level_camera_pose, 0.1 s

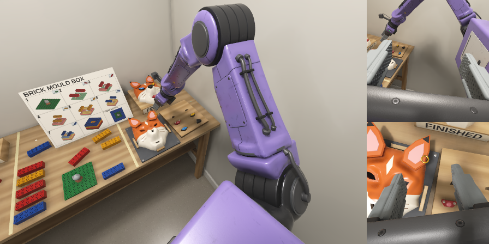R -116 521 600, -37 84 40, 57 -14 81, 63. L -381 192 -61, 71 7 70, 70 1 -71, 94. Base. Head -45 48. Camera 700, 0 74 67, 100 0 0
R471630400463584540557486581063 L405548235571507570570501429094 B500500500 E500500

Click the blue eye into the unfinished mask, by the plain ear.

R490633396456588519530494595063
